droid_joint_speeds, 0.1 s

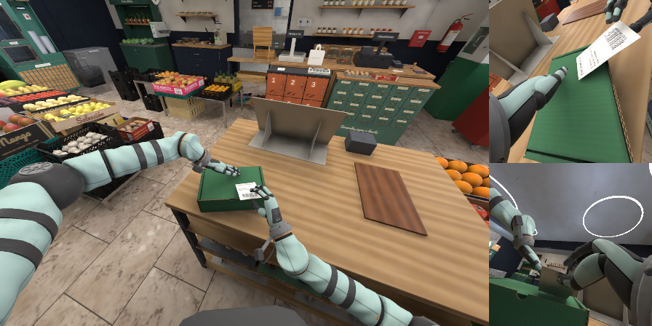R joints 11 31 -46 119 -74 -42 135, 437 -54 995, 80 54 -27, 42 -17 89, 18, tips 13 22 104, 18 53 105, 3 53 105. L joints 80 42 -79 75 -89 60 152, 535 58 942, -27 -2 -96, -52 84 13, 25, tips 47 -87 63, 22 -118 84, 4 -130 84. Torso joints 283. Base. Camera 123 -5 1418, 74 -5 -67, -6 -100 1

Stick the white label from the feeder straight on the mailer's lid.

[-0.19, 0.66, 0.33, 0.54, 0.40, 0.03, 0.05, 0.77, -0.001, 0.005, 0.010, 0.000, 0.000, 0.000, 0.000, 0.000, 0.000, 0.00, 0.00, 0.00, 0.00, 0.00, 0.00, 0.00, 0.74, 0.000, 0.000, 0.000, 0.000, 0.000, 0.000, 0.000, 0.000, 0.000, 0.000, 0.000, 0.000, 0.00]
